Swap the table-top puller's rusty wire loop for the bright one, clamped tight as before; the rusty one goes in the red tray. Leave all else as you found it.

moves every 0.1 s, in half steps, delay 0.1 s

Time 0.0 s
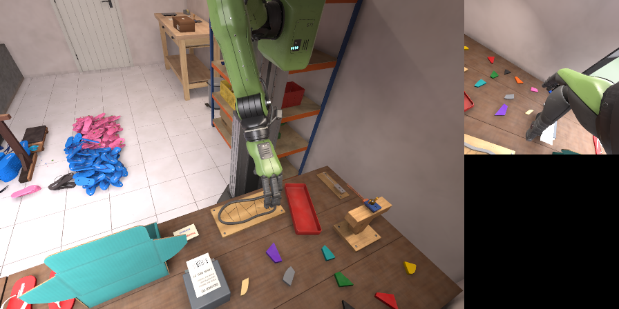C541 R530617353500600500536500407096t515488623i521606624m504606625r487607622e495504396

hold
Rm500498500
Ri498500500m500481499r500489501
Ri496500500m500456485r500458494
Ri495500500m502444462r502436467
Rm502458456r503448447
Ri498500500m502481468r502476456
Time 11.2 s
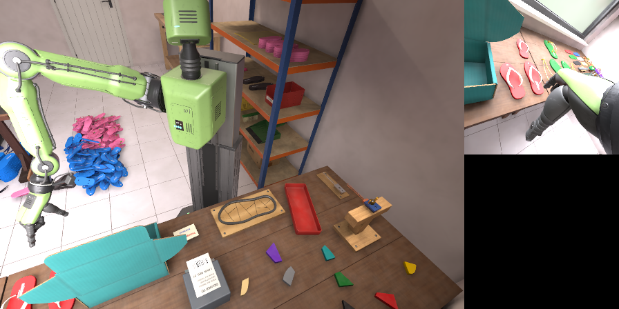C541 R360671347500600500465500406072t515488623i516605624m506544574r490540566e362558402

B500500506
B500500507
B500500509
B500500511
B500500512
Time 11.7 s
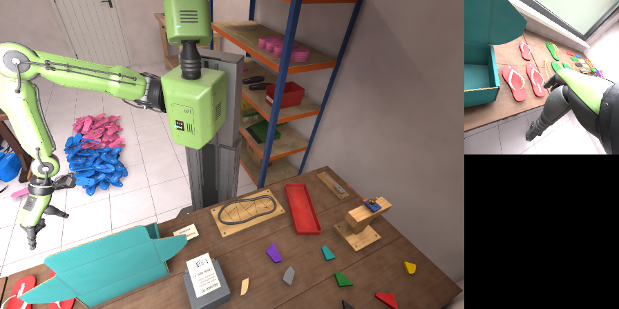C541 R362671344500600500468500405072t515488623i516605624m506544574r490540566e363557399

B500500513
B500500514
B500500515
B500500516
B500500517
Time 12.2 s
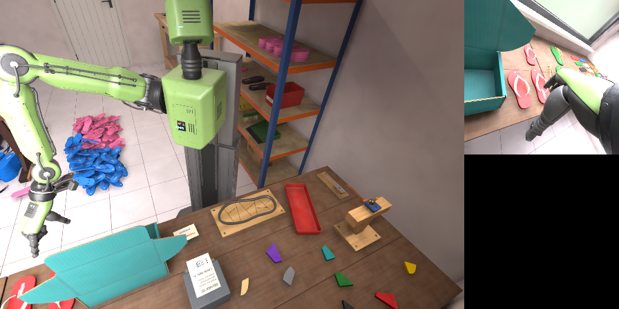C541 R368671338500600500473500404072t515488623i516605624m506544574r490540566e366557393

B500500517
B500500517
B500500518
B500500518
B500500518
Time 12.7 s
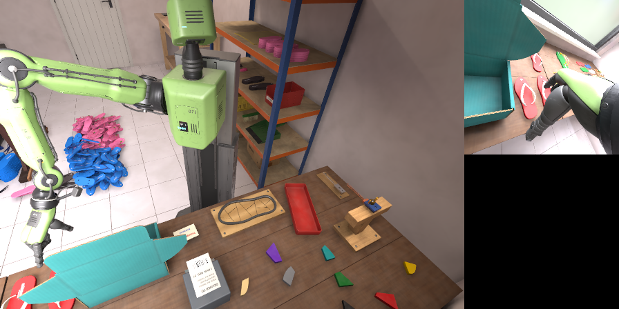C541 R375671331500600500479500402072t515488623i516605624m506544574r490540566e369557386

B500500517
B500500517
B500500516
B500500515
B500500514
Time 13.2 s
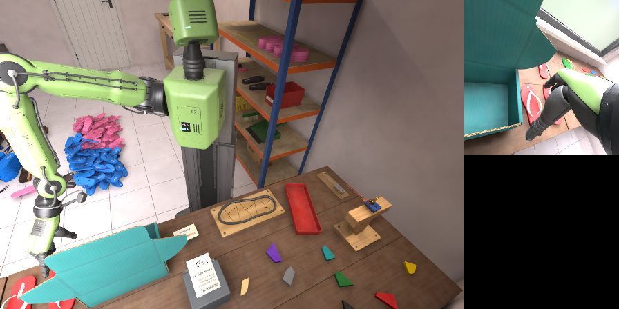C541 R382671325500600500485500401072t515488623i516605624m506544574r490540566e373557379

B500500514
B500500513
B500500511
B500500509
B500500507
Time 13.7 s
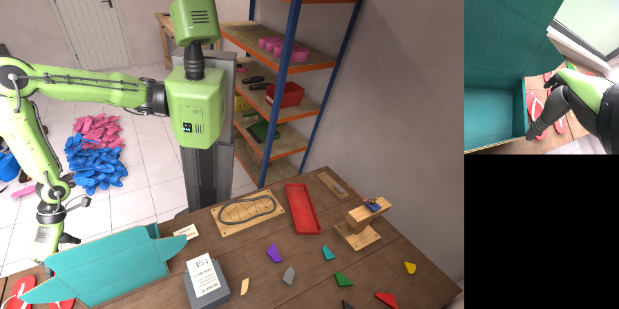C541 R387671321500600500490500401072t515488623i516605624m506544574r490540566e376557375

B500500506
B500500505
hold
hold
B500500501
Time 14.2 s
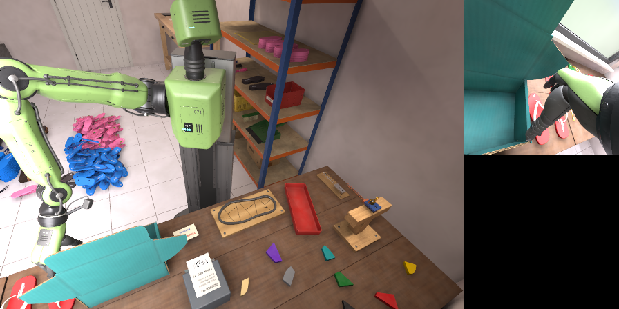C541 R389671320500600500491500400072t515488623i516605624m506544574r490540566e377557373

B500500502
B500500504
B500500506
B500500507
B500500508
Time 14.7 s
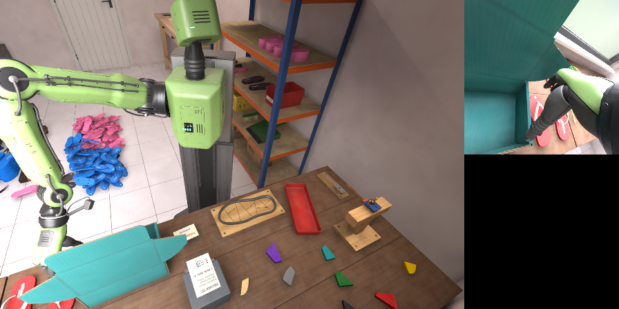C541 R391671318500600500493500400072t515488623i516605624m506544574r490540566e378557372

B500500508
B500500508
B500500508
B500500507
B500500506
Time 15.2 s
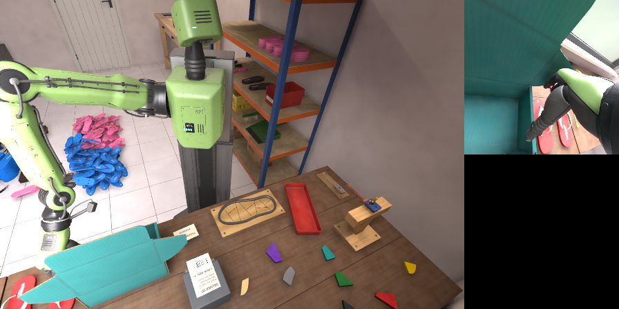C541 R395671316500600500496500400072t515488623i516605624m506544574r490540566e380557369

B500500505
B500500504
hold
hold
Ri501502499
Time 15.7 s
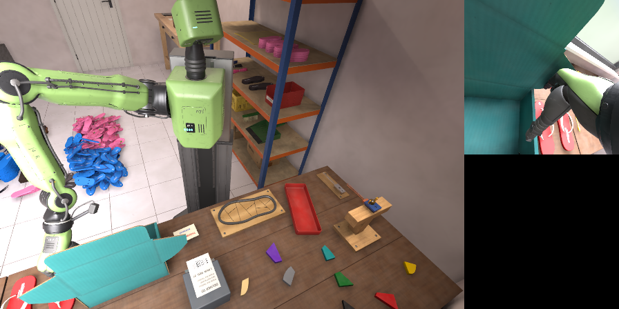C541 R396671315500600500497500400071t515488623i515604624m506544574r490540566e381558368

hold
Ri501503499
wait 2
Ri501503499
hold
Ri501504499
hold
Ri501504498
hold
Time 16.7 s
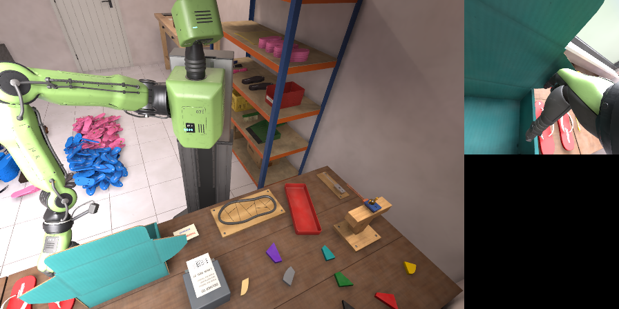C541 R396671315500600500497500400071t515488623i515605624m506544574r490540566e381558368

Ri501504498
hold
Ri501502499
Ri501501500
Ri501499501
Ri501497501
Ri501496502
Ri500498501
Ri499503500
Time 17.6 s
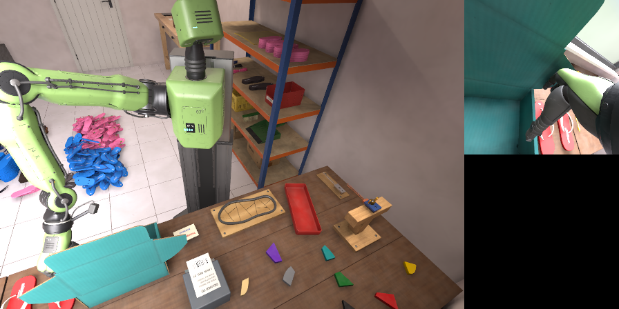C541 R396671315500600500497500400070t515488623i516601625m506544574r490540566e381557368

Ri499504499
Ri499504499
hold
R506500510502498497500i500503499
R512496526507494492500
R519490542511486486500
